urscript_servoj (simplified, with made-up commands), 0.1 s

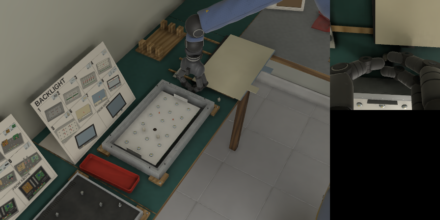R joints 95 39 -126 80 -58 8 -48, 854 -393 9, 0 0 -100, -100 -1 0, 0, tips 0 -12 160, 15 14 162, -15 2 157. Torso joints 747. Base. Camera 235 790 1304, 37 -57 -74, -84 -54 0
servoj([1.6514, 0.6882, -2.1928, 1.4017, -1.0150, 0.1416, -0.8409])
rq_move(255)
set_thumb([0.000, -0.012, 0.160])
set_index([0.015, 0.014, 0.162])
set_middle([-0.015, 0.002, 0.157])
set_torso([0.747])
set_base([0.000, 0.000, 0.0000])

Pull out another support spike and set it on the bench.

servoj([1.6496, 0.6875, -2.1932, 1.3995, -1.0139, 0.1419, -0.8412])
set_thumb([0.000, -0.013, 0.160])
set_index([0.015, 0.013, 0.162])
set_base([0.000, 0.000, 0.0002])
